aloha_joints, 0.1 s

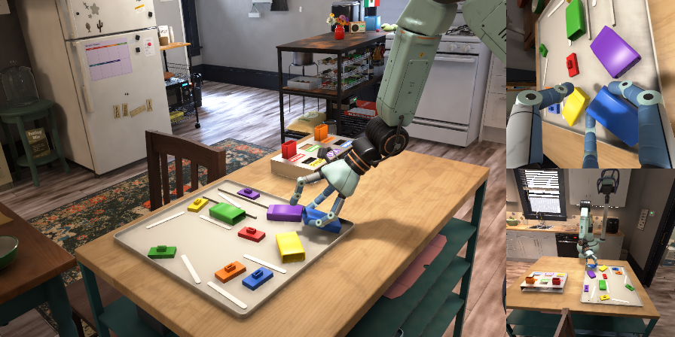R joints 4 35 125 119 38 18, 508 102 62, 51 50 -69, -50 -49 -72, 59, tips 0 -37 146, 33 19 146, -33 19 147. Torso joints 306. Base. Camera -38 828 574, 64 -65 -40, -73 -68 -6
[0.063, 0.613, 2.184, 2.075, 0.664, 0.306, 0.42, 0.000, -0.037, 0.146, 0.033, 0.019, 0.146, -0.033, 0.019, 0.147, 0.306, 0.000, 0.000, 0.000]

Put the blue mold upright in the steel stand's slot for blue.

[0.072, 0.520, 2.209, 2.008, 0.664, 0.388, 0.40, 0.000, -0.037, 0.147, 0.031, 0.019, 0.146, -0.032, 0.018, 0.146, 0.306, 0.000, 0.000, 0.000]
